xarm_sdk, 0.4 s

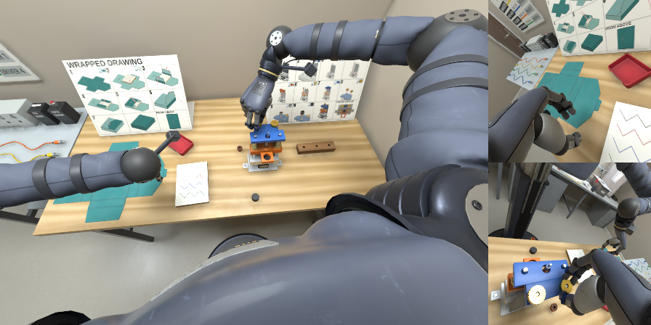R 459 -207 209, -2 2 -100, -56 83 3, 16, tips 15 30 124, 24 62 125, 5 62 124, -10 41 58, -21 40 53. L 440 160 132, 0 0 -100, -80 -60 0, 30, tips 15 -24 124, 24 -70 125, 6 -69 125, -10 -40 67, -21 -39 60. Base. Head -21 61. Camera 112 -24 642, 46 -18 -87, -36 -93 0
right.set_servo_cartesian([458.9, -207.4, 209.1, 178.6, -0.5, -146.2])
right.set_gripper_position(145)
right.move_thumb(15.1, 30.3, 123.9)
right.move_index(24.4, 61.7, 125.3)
right.move_middle(5.5, 61.5, 124.4)
right.move_ring(-9.8, 41.0, 57.6)
right.move_little(-21.5, 40.4, 52.6)
left.set_servo_cartesian([440.3, 159.6, 131.7, 179.9, -0.3, -53.1])
left.set_gripper_position(269)
left.move_thumb(14.7, -24.0, 124.3)
left.move_index(23.5, -69.6, 125.3)
left.move_middle(6.1, -69.3, 125.4)
left.move_ring(-9.7, -40.1, 66.6)
left.move_little(-21.5, -39.2, 59.8)
base.move(0.0, 0.0, 0.0)
head.move(-21.3, 60.6)

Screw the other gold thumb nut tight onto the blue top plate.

right.set_servo_cartesian([459.3, -207.6, 208.9, 178.6, -0.6, -159.8])
right.set_gripper_position(8)
right.move_thumb(17.0, 58.3, 112.9)
right.move_index(21.4, 45.7, 119.3)
right.move_middle(5.5, 49.5, 119.4)
right.move_ring(-9.7, 42.4, 56.0)
right.move_little(-21.3, 40.8, 51.4)
left.set_servo_cartesian([440.3, 159.7, 131.7, 179.9, -0.3, -53.1])
left.set_gripper_position(270)
left.move_thumb(15.4, -23.5, 124.3)
left.move_index(23.6, -69.6, 125.3)
left.move_middle(5.4, -69.4, 125.2)
left.move_ring(-10.0, -40.2, 66.9)
left.move_little(-21.3, -39.2, 59.9)
head.move(-21.2, 60.6)
